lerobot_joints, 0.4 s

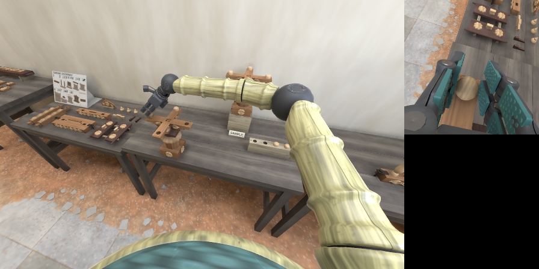R joints 97 1 82 76 109 41 -14, 770 416 281, 8 69 -71, 99 -12 0, 30. Torso joints 653. Base. Head 9 43. Camera 133 13 736, 73 12 -68, 16 -99 0
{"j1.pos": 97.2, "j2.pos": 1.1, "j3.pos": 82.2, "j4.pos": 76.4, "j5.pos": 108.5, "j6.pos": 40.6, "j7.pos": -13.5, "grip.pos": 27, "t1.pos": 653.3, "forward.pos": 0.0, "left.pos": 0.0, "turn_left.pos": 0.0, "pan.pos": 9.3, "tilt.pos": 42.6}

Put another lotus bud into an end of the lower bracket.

{"j1.pos": 96.4, "j2.pos": 1.1, "j3.pos": 81.6, "j4.pos": 76.5, "j5.pos": 107.9, "j6.pos": 39.9, "j7.pos": -13.6, "grip.pos": 18, "t1.pos": 653.3, "forward.pos": 0.0, "left.pos": 0.0, "turn_left.pos": 0.0, "pan.pos": 9.1, "tilt.pos": 42.6}
